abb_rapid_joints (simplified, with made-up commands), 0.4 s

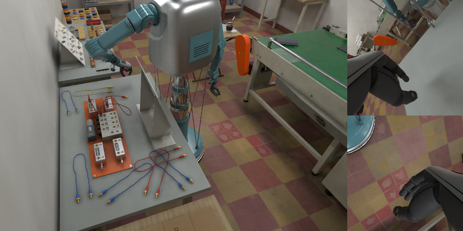R joints -14 16 -6 33 2 -23 4, -21 -416 604, -68 -22 -70, 73 -11 -67, 25, tips 15 27 124, 21 67 125, 4 67 126. L joints 29 65 -70 101 -77 38 82, 305 253 890, 22 -8 -97, 21 98 -3, 14, tips 15 -27 125, 15 -67 125, 6 -43 74. Torso joints 470. Base. Camera -1031 904 1795, 58 -47 -67, -62 -78 2
T_ROB_R: MoveAbsJ [-14.0,16.0,-6.2,33.1,1.7,-23.4,4.5], v10, fine, tool0;
T_ROB_R: g_MoveTo 25.0;
T_ROB_R: Set_thumb [15.1,26.8,124.1];
T_ROB_R: Set_index [21.1,66.5,125.2];
T_ROB_R: Set_middle [4.2,67.2,125.6];
T_ROB_L: MoveAbsJ [28.7,64.5,-69.6,101.0,-77.3,38.1,81.7], v10, fine, tool0;
T_ROB_L: g_MoveTo 13.8;
T_ROB_L: Set_thumb [15.1,-26.6,124.5];
T_ROB_L: Set_index [15.4,-67.4,125.3];
T_ROB_L: Set_middle [6.3,-43.3,73.9];
Set_torso [470.1];
Set_base [0.0,0.0,0.0];

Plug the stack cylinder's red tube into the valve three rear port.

T_ROB_R: g_MoveTo 25.3;
T_ROB_R: Set_thumb [15.2,26.7,124.2];
T_ROB_R: Set_index [21.0,66.7,125.3];
T_ROB_R: Set_middle [4.2,67.4,125.0];
T_ROB_L: MoveAbsJ [28.6,60.6,-69.2,97.3,-74.2,46.9,62.5], v60, fine, tool0;
T_ROB_L: Set_thumb [15.1,-26.2,123.9];
T_ROB_L: Set_index [15.4,-67.0,125.2];
T_ROB_L: Set_middle [6.2,-43.5,73.3];
